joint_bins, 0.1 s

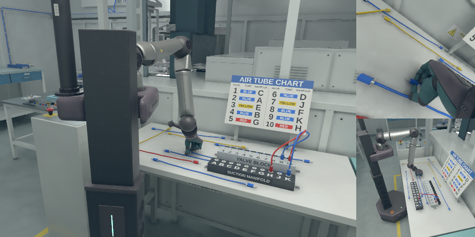R joints 29 83 -15 106 -28 -51 24, 390 -227 -3, 3 9 -100, 93 -38 0, 6, tips 17 27 107, 19 54 109, 6 43 74, -10 40 66, -21 39 60. Torso joints 879. Base. Camera -822 -265 554, 95 8 -29, 9 -100 2

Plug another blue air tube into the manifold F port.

128 124 128 131 127 128 129 0 129 136 124 129 121 123 128 128 127 128 128 127 128 128 126 128 128 128 128
